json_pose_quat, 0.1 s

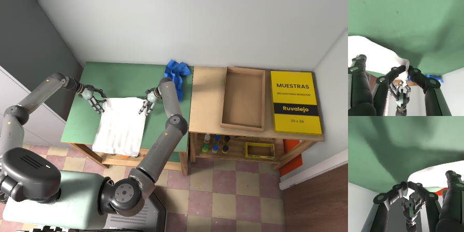R 683 -138 883, 4 64 -77, -100 1 -5, 0, tips 0 -5 146, 23 88 140, 0 9 148, -23 88 140. L 682 128 878, 3 -63 -77, 100 0 5, 0, tips 0 9 146, 23 -88 140, 0 -7 149, -23 -88 140. Base. Camera 1 -467 2150, 42 10 -90, 10 -99 -6
{"right": {"position": [0.683, -0.138, 0.883], "rotation": [0.256, -0.669, 0.662, 0.222], "gripper": 0.000, "thumb": [0.000, -0.005, 0.146], "index": [0.023, 0.088, 0.140], "middle": [0.000, 0.009, 0.148], "ring": [-0.023, 0.088, 0.140]}, "left": {"position": [0.682, 0.128, 0.878], "rotation": [0.252, 0.672, 0.660, -0.222], "gripper": 0.000, "thumb": [0.000, 0.009, 0.146], "index": [0.023, -0.088, 0.140], "middle": [0.000, -0.007, 0.149], "ring": [-0.023, -0.088, 0.140]}, "base": [0.000, 0.000, 0.000]}

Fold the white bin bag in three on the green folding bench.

{"right": {"position": [0.705, -0.138, 0.885], "rotation": [0.261, -0.675, 0.659, 0.203], "gripper": 0.001, "thumb": [0.000, 0.001, 0.143], "middle": [0.000, -0.001, 0.144]}, "left": {"position": [0.704, 0.128, 0.882], "rotation": [0.259, 0.677, 0.660, -0.199], "thumb": [0.000, 0.002, 0.144], "middle": [0.000, 0.005, 0.144]}}
